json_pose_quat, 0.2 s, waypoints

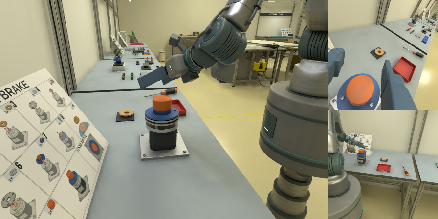R 560 195 219, 65 -57 -50, -65 -76 3, 78. Base. Camera 437 813 376, 18 -91 -38, -98 -19 0
{"arm": {"position": [0.560, 0.195, 0.219], "rotation": [0.185, 0.815, -0.294, 0.464], "gripper": 0.078}, "base": [0.000, 0.000, 0.000]}

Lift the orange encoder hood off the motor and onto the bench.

{"arm": {"position": [0.557, 0.197, 0.211]}}
